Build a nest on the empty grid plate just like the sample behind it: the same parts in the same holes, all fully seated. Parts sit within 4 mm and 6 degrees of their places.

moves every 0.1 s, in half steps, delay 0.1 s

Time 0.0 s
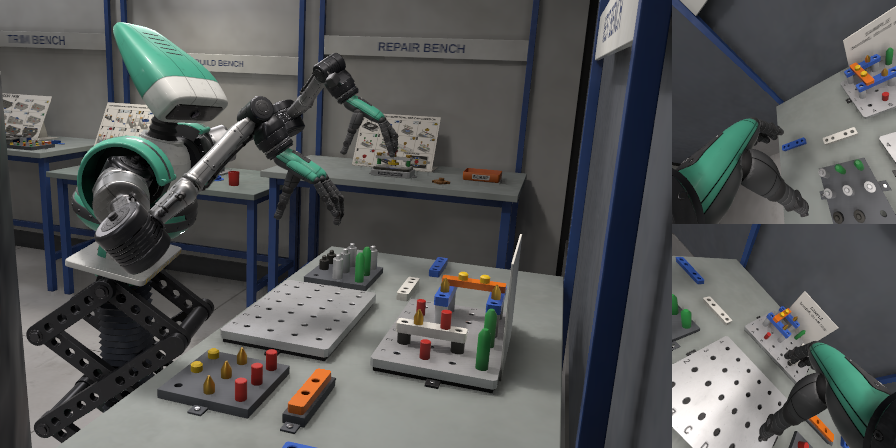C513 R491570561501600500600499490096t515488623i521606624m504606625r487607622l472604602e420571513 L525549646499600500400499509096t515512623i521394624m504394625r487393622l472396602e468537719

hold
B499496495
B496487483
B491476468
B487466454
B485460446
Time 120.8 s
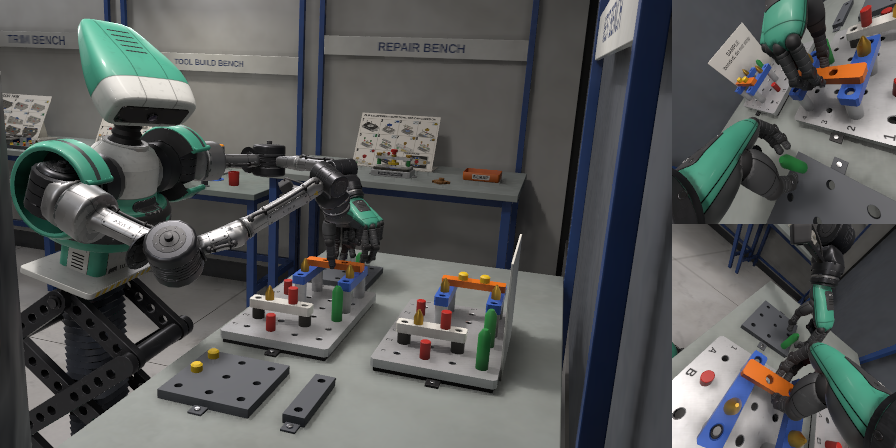C513 R507601588500600499536501593021t515527624i523564626m506564626r490543556l478542551e433582529 L521609624500600500444500583035t515478624i524428625m507428625r490460566l479461559e458566712

Rt501509498i499495499m500495499
R498496500t500503500i500498500m500498500
Rt500499500i500501500m500501500
R500496500t500499500i500501500
R500496500t500499499i500502499m500502499
R500494500t500498500i500503500m500503500
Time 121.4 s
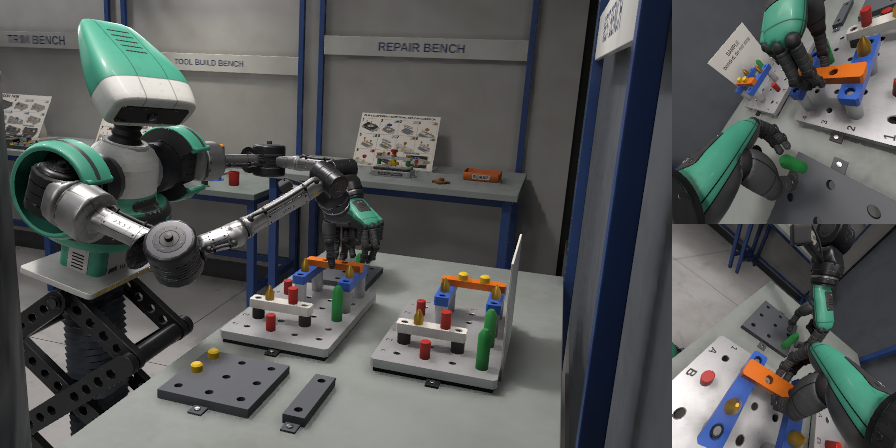C513 R507600588500600499536501593025t515525625i524565626m506565626r490543556l478542551e433582529 L521609624500600500444500583035t515478624i524428625m507428625r490460566l479461559e458566712

R500490502t500495500i500507500m500507500r500499501l500499501
R500486502t500496500m500505500r500499502l500500503
R498474500t501499500i500503500r500499505l501498505
R496464496r500499504l500499503
R485466481r500499507l501498505
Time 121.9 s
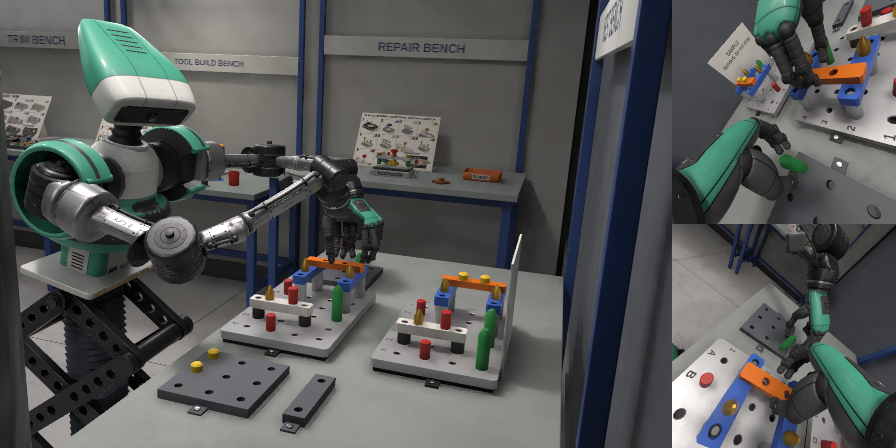C513 R507595588500600499535501593034t515522624i524572626m506571626r490541560l478540555e434580529 L521609624500600500444500583035t515478624i524428625m507428625r490460566l479461559e458566712

R471476460502502500500
R453492434r500499504
R440504417502504500500l500500501
R433512410502504500500r500500501l500500501e432530420
R433516408504502500500e426526424
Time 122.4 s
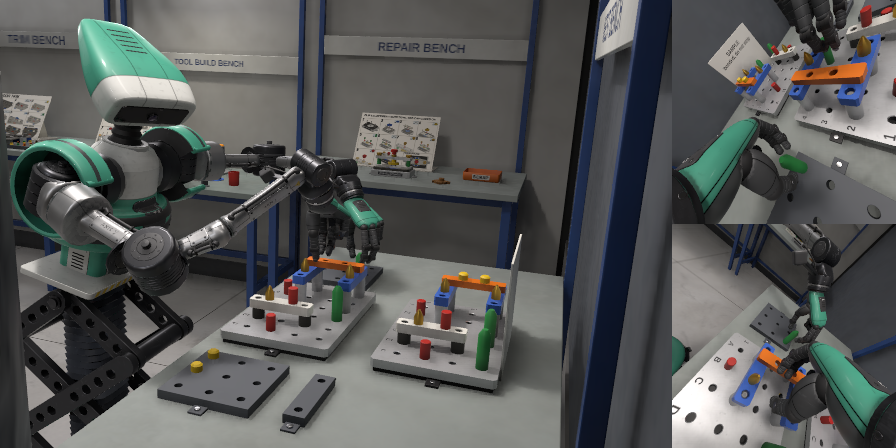C513 R495593572501600501538499593034t515522624i524571626m506571626r490540565l479539559e424585515 L521609624500600500444500583035t515478624i524428625m507428625r490460566l479461559e458566712

R433516408502502500500
R433516408502502500500
R433516410502502500500
R433518408504502502500
R433518408502504502500
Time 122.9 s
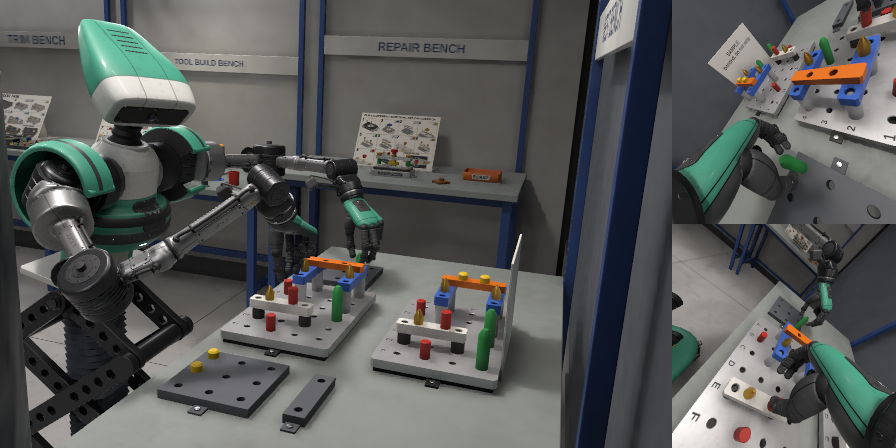C513 R481597552502600503539497592034t515522624i524571626m506571626r490540566l479539560e407589502 L521609624500600500444500583035t515478624i524428625m507428625r490460566l479461559e458566712

R433518408502504500500
R435516411502502500500
R435518411502502500500
R439524415502502502500
R440530417502502500500e407468479
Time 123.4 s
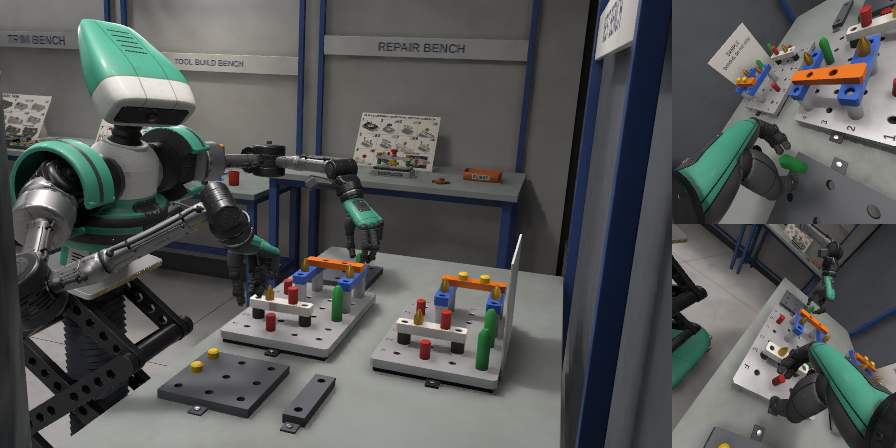C513 R465601529503600504542495591034t515522624i524571626m506571626r490540566l479539560e384588491 L521609624500600500444500583035t515478624i524428625m507428625r490460566l479461559e458566712

R446538425502502500500
R451546434502502500500
R464556453502502502500
R478560470
R491550487
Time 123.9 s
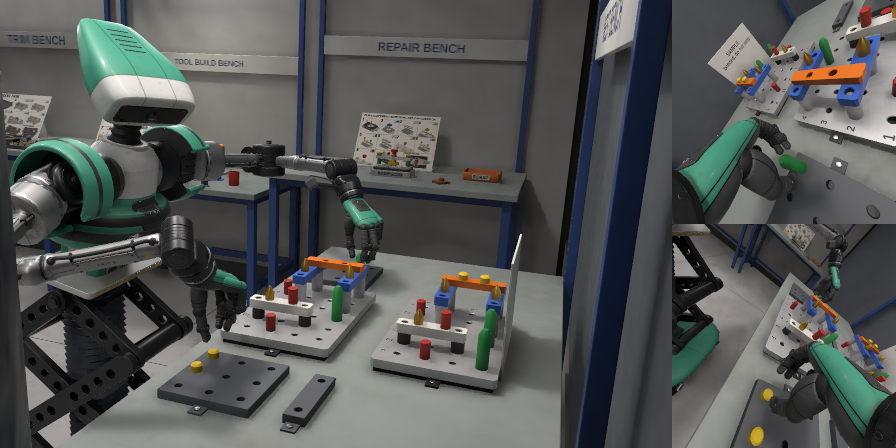C513 R453613514503600506543493590034t515522624i524571626m506571626r490540566l479539560e364581487 L520609624500600500444500583035t515478624i524428625m507428625r490460566l479461559e458566712

R496534496500500500500
R498516500
R500506500
R500502500
hold
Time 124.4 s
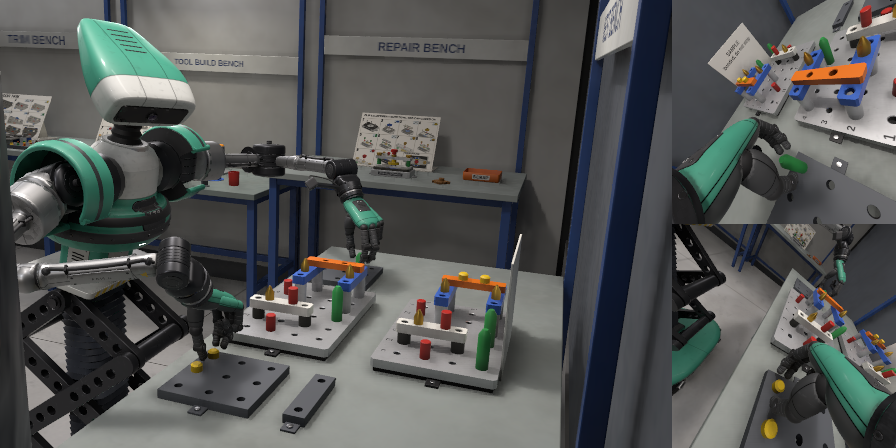C513 R453619512503600506543493590034t515522624i524571626m506571626r490540566l479539560e361581488 L521609624500600500444500583035t515478624i524428625m507428625r490460566l479461559e458566712

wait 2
R500504500t500506500i500492500m500493500
R502510500t500511500i500487500m500488500
R502510500t500512500i500493499m500488499
R502506500t500504500i500493499m500493499
Rt500500499i500498499m500499499
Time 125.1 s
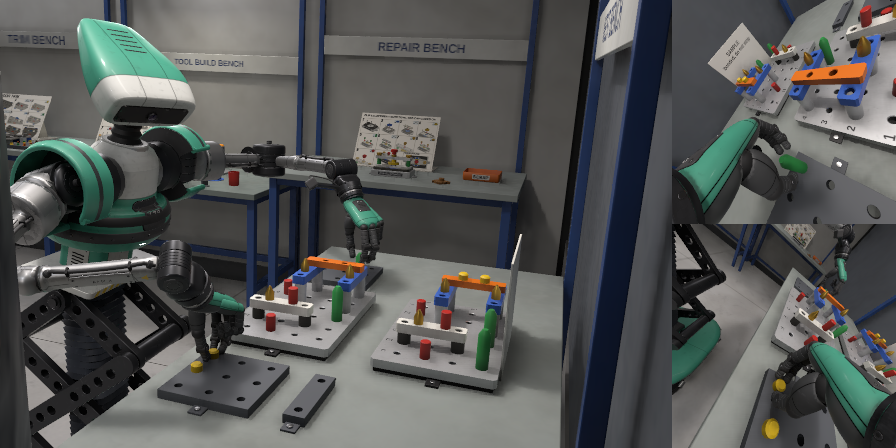C513 R453620512503600506543493590015t515531625i524561626m506561626r490540566l479539560e362582488 L521609624500600500444500583035t515478624i524428625m507428625r490460566l479461559e458566712

Rt500506498i499495499m500496498r500500499l500500499
R500504500t501513496i499493498m499494497r500500497l501500497
Rt501518495i499492498m499492497
Rr500500497l501501497
R500500500i498492497m500492497r500500497l501500497
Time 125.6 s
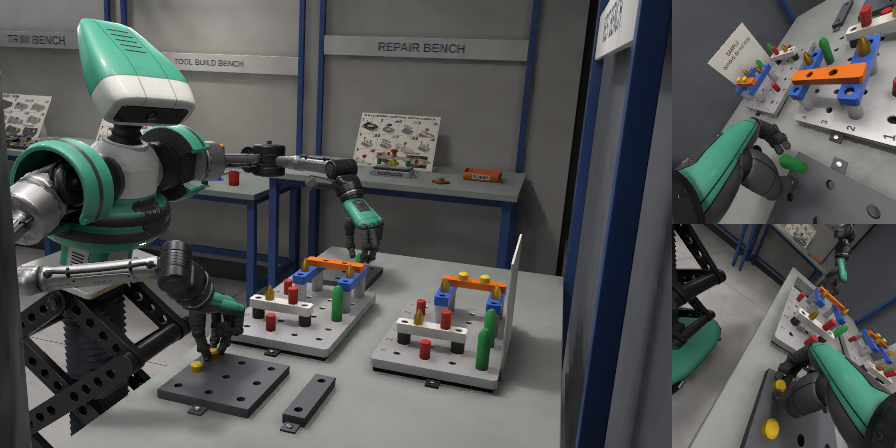C513 R453620512503600506543494590012t516533624i524559625m506560625r491540563l479539557e362582488 L521609624500600500444500583035t515478624i524428625m507428625r490460566l479461559e458566712

R500492500l500500498
R500480500i498491497r499500497l500500498
R500460500
R502446504r500501497l500501498
R514432523500504500500
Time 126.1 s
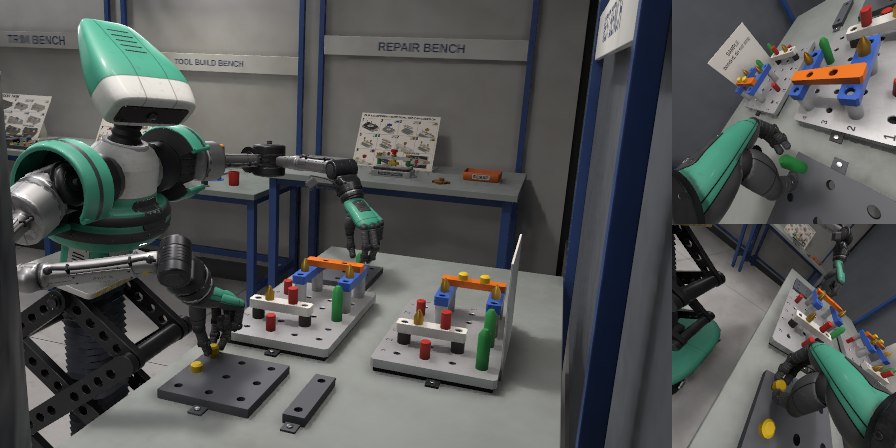C513 R453617512503600506543493590012t515533624i524559625m506560625r490540559l479540554e362581488 L521609624500600500444500583035t515478624i524428625m507428625r490460566l479461559e458566712

R530426549500510500500
R546434572500514500500t501515495i499492497r499501498l500501499
R555450587500516500500
R561464595500518500500
R561472597500520500500r500502499l500501499
